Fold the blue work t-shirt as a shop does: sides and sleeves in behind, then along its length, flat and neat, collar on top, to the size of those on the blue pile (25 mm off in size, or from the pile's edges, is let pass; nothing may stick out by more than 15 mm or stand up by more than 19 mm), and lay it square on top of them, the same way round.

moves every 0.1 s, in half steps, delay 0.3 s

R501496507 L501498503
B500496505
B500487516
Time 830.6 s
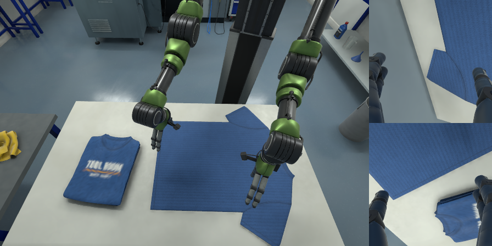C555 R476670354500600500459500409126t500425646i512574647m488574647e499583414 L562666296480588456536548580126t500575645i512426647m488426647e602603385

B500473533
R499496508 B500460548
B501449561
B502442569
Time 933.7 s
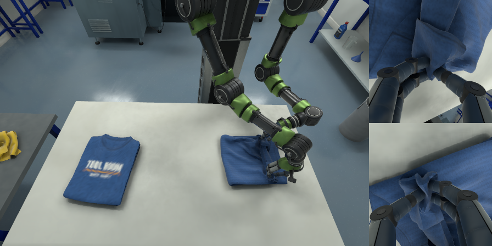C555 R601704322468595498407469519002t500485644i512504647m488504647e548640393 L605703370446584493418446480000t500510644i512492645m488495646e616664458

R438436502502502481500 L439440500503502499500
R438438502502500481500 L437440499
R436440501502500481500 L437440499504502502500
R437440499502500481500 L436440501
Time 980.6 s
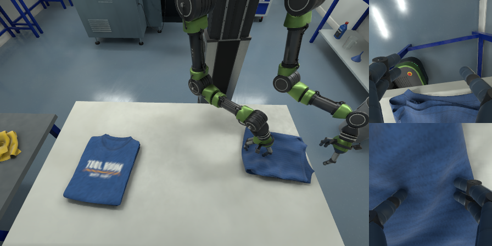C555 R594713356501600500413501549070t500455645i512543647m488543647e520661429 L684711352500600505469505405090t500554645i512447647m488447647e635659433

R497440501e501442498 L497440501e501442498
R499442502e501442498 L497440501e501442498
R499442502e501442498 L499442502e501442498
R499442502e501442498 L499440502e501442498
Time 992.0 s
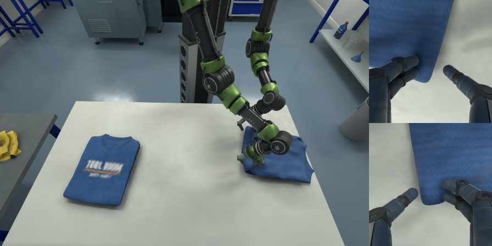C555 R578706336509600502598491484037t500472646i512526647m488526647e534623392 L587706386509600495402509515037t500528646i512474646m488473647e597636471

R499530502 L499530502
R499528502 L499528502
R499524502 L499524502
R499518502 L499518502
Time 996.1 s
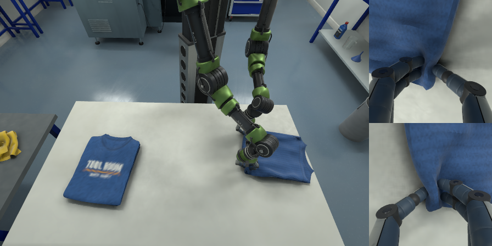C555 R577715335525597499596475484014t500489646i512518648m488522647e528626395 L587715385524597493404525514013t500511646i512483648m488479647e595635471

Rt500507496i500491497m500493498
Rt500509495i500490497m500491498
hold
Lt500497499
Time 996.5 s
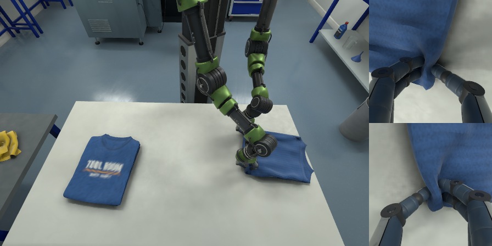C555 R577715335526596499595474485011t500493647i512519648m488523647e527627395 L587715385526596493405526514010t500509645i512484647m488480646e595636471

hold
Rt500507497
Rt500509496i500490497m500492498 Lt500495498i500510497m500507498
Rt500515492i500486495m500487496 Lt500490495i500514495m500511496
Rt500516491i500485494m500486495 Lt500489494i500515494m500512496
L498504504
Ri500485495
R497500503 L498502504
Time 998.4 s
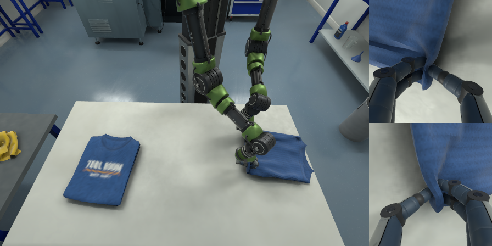C555 R577711336533594498593467484004t500496644i512516647m488518646e523629399 L587711386533594491407533514002t500504642i512487646m488484646e595636472

R504456502496500483500 L504456502496500483500
R504464502497500486500 L504464502497500486500
R504476502 L502476501
R502486501t500514493 L502486501501500494500
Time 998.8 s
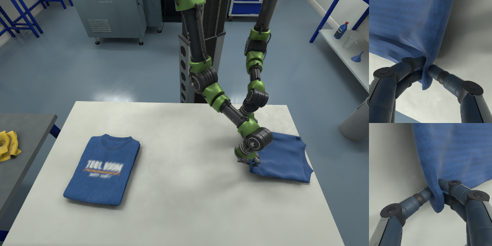C555 R578704335543590496589457485004t500496644i512516647m488518646e519631403 L588704385542590490410543512002t500504642i512487646m488483646e595636473

hold
hold
hold
hold
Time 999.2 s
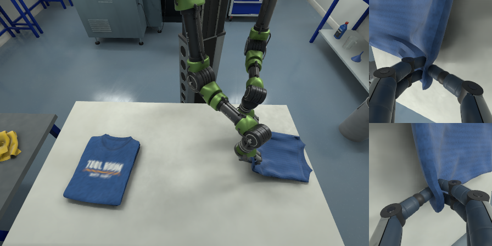C555 R579699335548588495586452485004t500497644i512516647m488518646e517632405 L588699385547588489413548512002t500504642i512487646m488483646e595636474

R499498502501500498500t500515492i500484494m500487496 L499498502t500489495i500515494m500511496
R501496503t500516491 L499496502498500499500m500512496
R502492501499500497500m500486495 L501492503
R502488501499500497500 L502488501499500497500t500488494
R504482502498500495500 L504484502500500496500
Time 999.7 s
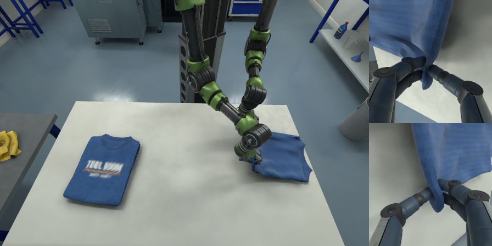C555 R579699335548587495586452485004t500497644i512516647m488518646e517632405 L589699385548587490414549512002t500504642i512487646m488483646e594636473

R504478502 L504478500499500493500m500512495
R506474502499500493500 L506474501499500493500
R506470501499502493500 L506470501499500493500
R508464501498502490500 L508466501499500491500
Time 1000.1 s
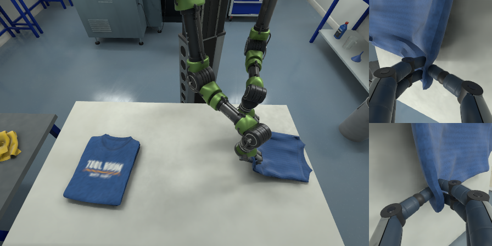C555 R579698335550587495585450485003t500497644i512516647m488518646e516632405 L589698385549587489414550512002t500504642i512487647m488484646e595636474

R509460499498502490500 L508460501498500488500
R509456499497500488500 L508456501498500488500
R509452499497500488500 L508452501499500487500i500516493
R511452500497500488500 L511452500499500487500
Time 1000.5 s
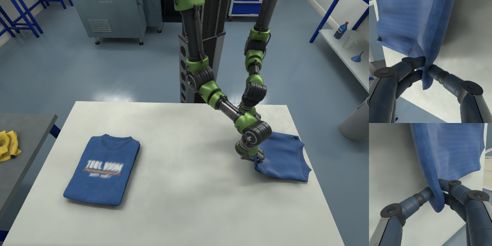C555 R581693335553585494583447485003t500497644i512516647m488518646e516633406 L590694385552585489416553512002t500504642i512487647m488484646e594636474

R511450500497502488500 L513450499499500487500
R510452502498504488500 L515452500499502487500
R508450501499506487500 L517452501499504487500
R508452501497506488500i500483493 L518452499499506487500
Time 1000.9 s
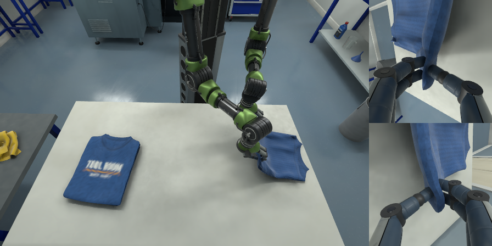C555 R582686335558581493580442486003t500497644i512516647m488518646e514633407 L592687385557581488420558512002t500504642i512487647m488484646e594636473

R508450501497508486500 L520452498497508486500
R506450502497510488500 L522450499497510488500
R506450502497512488500 L524450500497510488500
R506452502497512488500 L524452500497512488500
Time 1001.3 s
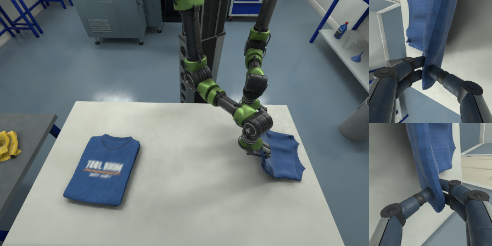C555 R584679334563577490576436484003t500497644i512516647m488518646e513633408 L594679384562577487424564513002t500504642i512487647m488484646e594636473

R505452504495514487500 L527452498497512486500
R503452503495514487500 L528452497497514486500
R502450505495516487500 L530450496497514486500
R502450505497516488500 L530450496497516488500
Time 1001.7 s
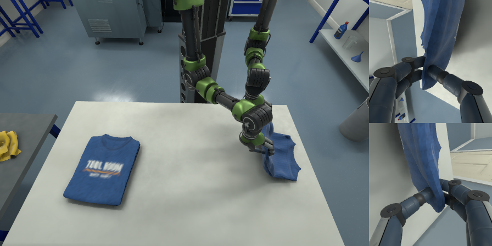C555 R585671334567573485570431481003t500497644i512516647m488518646e512634410 L598672384566573482429569516002t500504642i512487647m488484646e594636473

R501450507497518488500 L530452496497518488500
R501452507497518488500 L530452496497518488500
R501450509494520489500 L530452496497520488500
R501450509494520489500 L530452496495520487500
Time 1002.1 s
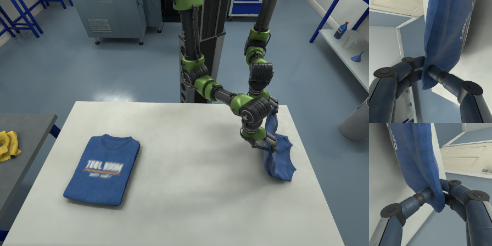C555 R586664334570568478564426478003t500497644i512516647m488518646e511635412 L603664383570568476435574520001t500504642i512487647m488484646e594636474

R500452511494522489500 L531450494495520487500
R498452510494522489500 L533452495495520487500
R498452510492522488500 L532450492495520487500
R498450510492522488500 L532452492495522487500
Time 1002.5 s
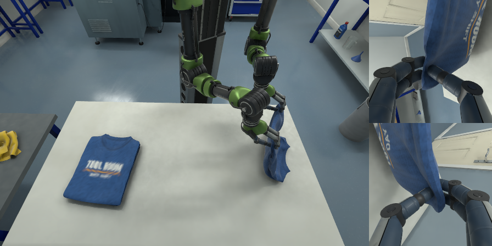C555 R586656335571563469557422473003t500497643i512516647m488518646e509635415 L607657381570563467442578525001t500504642i512487647m488484646e595636475

R497452512492522488500 L530450491494522489500
R499450513492522488500 L530450491494522489500
R498450514491522490500 L528450490492522488500
R498450514491522490500 L527452492492522488500
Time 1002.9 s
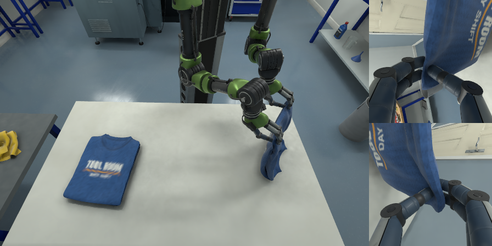C555 R586649336571557458549418470003t500497643i512516647m488518646e507636418 L612649380570557458451582529001t500504642i512487647m488484646e595636477

R495452515491522490500 L527452492492522488500
R495452515491522490500 L525452491491522490500
R495452515491522490500 L524452491491522490500
R495452515491520492500 L522452490491520490500
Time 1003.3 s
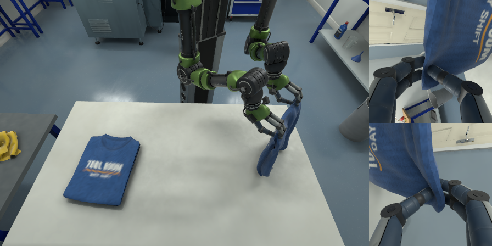C555 R585642337568551448540414468003t500497643i512516647m488518646e505636421 L617642378568551447459586531001t500504642i512487647m488484646e596636478

R496454514491520492500 L520454489491520490500
R495458515492520492500 L517458490493518491500
R494462515492520492500 L517462490492518492500
R494466515493518495500 L515466491494518493500
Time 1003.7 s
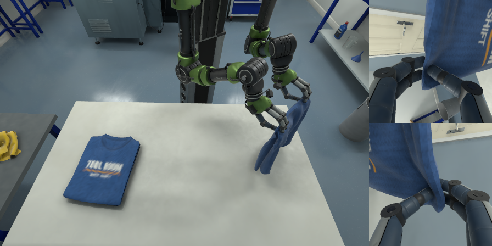C555 R585634339564545438532411468003t500497643i512516647m488518646e504636423 L621634376563546438467589532001t500504642i512487647m488484646e596636480

R494472515493516495500 L513470490493518495500
R494476515495516496500 L510476491495516496500
R494482515495516496500 L509480493495516496500
R494486513496514498500 L509486495497514497500
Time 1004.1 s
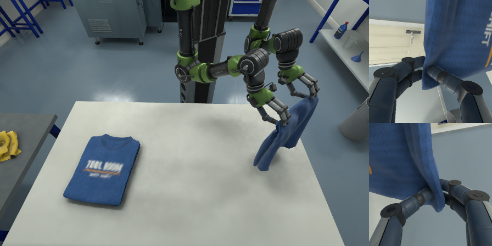C555 R584628341558541430525409468003t500497643i512516647m488518646e503636424 L624628374559541430474591531001t500504642i512487647m488484646e596636480

R494490513498512499500 L507490494496514498500
R495492511498512499500 L505494493498512499500
R493496510498510499500 L504496495498510499500
R496498509500508500500 L502498496500508500500
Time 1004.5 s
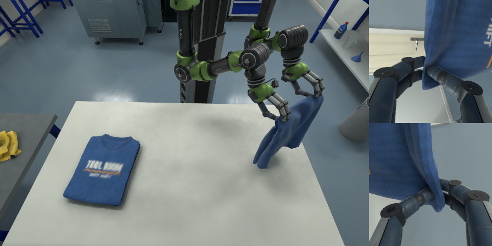C555 R583625343553538424521407469003t500497643i512516647m488518646e502636425 L625625372553538424479593531001t500504642i512487647m488484646e596636480

R495498507500506500500 L503498497500506500500
R498498506500506500500
L500498500500504500500
R498498504
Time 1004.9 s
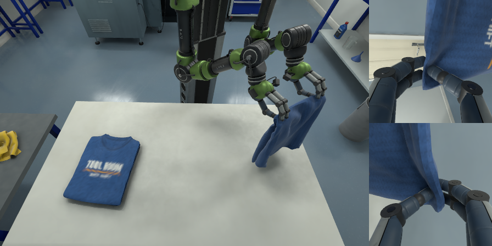C555 R582624344549537421519407468003t500497643i512516647m488518646e502636426 L626624371549537421481593532001t500504642i512487647m488484646e596636480

L499498502
hold
hold
hold
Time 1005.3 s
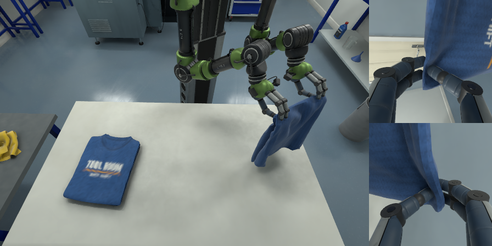C555 R582624344546537420519407468003t500497643i512516647m488518646e502636426 L626624370547537420481593532001t500504642i512487647m488484646e596636480

hold
B499500498
B496499491
B491498478
B485498463
B480497451
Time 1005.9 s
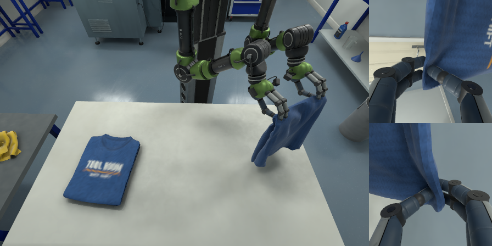C555 R581624344546537420519407468003t500497643i512516647m488518646e502636426 L626624370546537420482593533001t500504642i512487647m488484646e596636480

B476497440
R496498505 B472496432
B469496425
B468496421
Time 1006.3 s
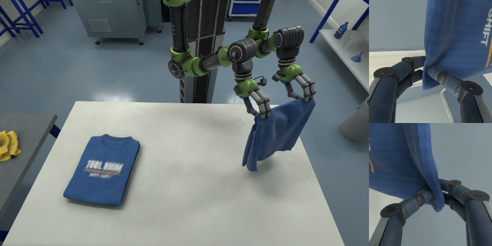C555 R563624345537537415515407466003t500497643i512516647m488518646e495636434 L610624366537537415485593534001t500504642i512487647m488484646e594636479

B468496419
B469496421
B470496425
B472497431
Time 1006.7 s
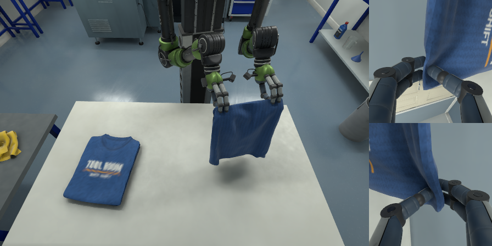C555 R528624354518537409507407463003t500497643i512516647m488518646e481636453 L578624363518537409493593537001t500504642i512487647m488485646e587636477

B476497440
B480497451
B485497463
B491498477
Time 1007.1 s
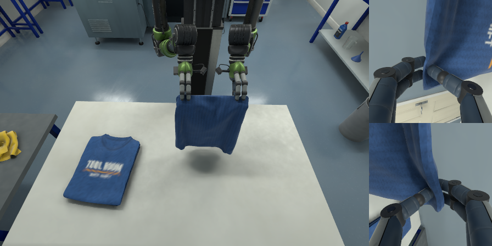C555 R497624368499537407499407463003t500497643i512516647m488518646e471636476 L548624367499537407501593537001t500504642i512487647m488485646e580636477

hold
hold
hold
hold
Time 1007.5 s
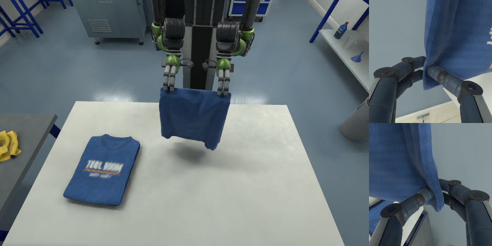C555 R484624377490537408496407463003t500497643i512516647m488518646e468636489 L535624372490537408504593537001t500504642i512487647m488485645e576636477

hold
hold
hold
hold
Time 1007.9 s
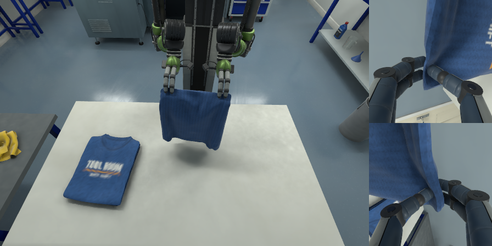C555 R484625376490537408496407463003t500497643i512516647m488518646e468636489 L535625370490538408504593537001t500504642i512487647m488485645e576636477

hold
hold
hold
hold
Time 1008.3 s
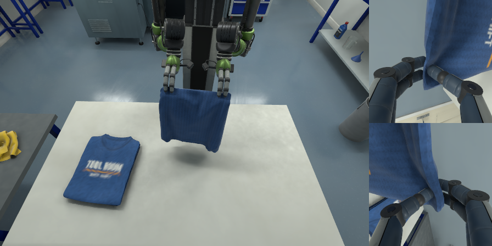C555 R484624377490537408496407463003t500497643i512516647m488518646e468636489 L535624371490537408504593537001t500504642i512487647m488485645e576636477

R500498504 L500498504
hold
hold
hold
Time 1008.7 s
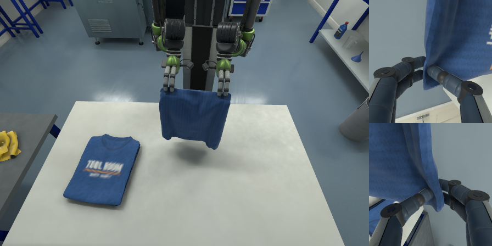C555 R484624376490537408496407463003t500497643i512516647m488518646e468636489 L535624371490537408504593537001t500504642i512487647m488485645e576636477

hold
hold
hold
hold
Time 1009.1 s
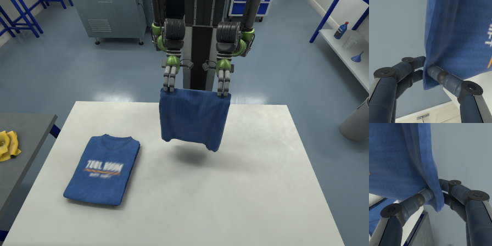C555 R484624376490537408496407463003t500497643i512516647m488518646e468636489 L535624371490537408504593537001t500504642i512487647m488485645e576636477

hold
hold
hold
hold
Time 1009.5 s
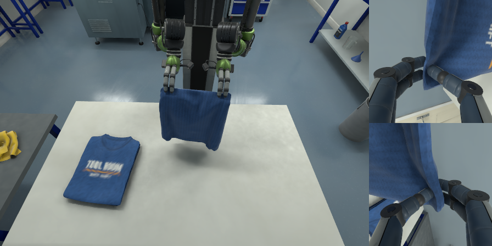C555 R484624377490537408496407463003t500497643i512516647m488518646e468636489 L535624371490537408504593537001t500504642i512487647m488485645e576636477

hold
hold
hold
hold
